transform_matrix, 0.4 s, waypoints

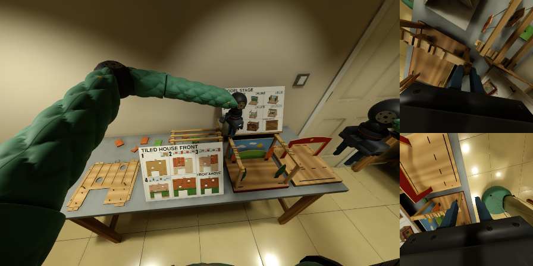R 435 -621 292, 0 0 -100, -100 0 0, 40. L 708 -247 210, 0 0 -100, 97 26 0, 17. Base. Camera 146 -16 722, 75 -7 -65, -9 -100 0
right matrix: 0.003 -1.000 0.002 0.435 -1.000 -0.003 0.002 -0.621 -0.002 -0.002 -1.000 0.292; gripper: 0.040
left matrix: -0.262 0.965 -0.002 0.708 0.965 0.262 -0.004 -0.247 -0.003 -0.003 -1.000 0.210; gripper: 0.017
base: 0.000 0.000 0.000

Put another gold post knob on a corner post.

right matrix: 0.002 -1.000 0.002 0.435 -1.000 -0.002 0.001 -0.621 -0.001 -0.002 -1.000 0.292
left matrix: -0.256 0.967 -0.002 0.707 0.967 0.256 0.002 -0.248 0.003 -0.001 -1.000 0.208; gripper: 0.000
base: 0.000 0.000 0.001
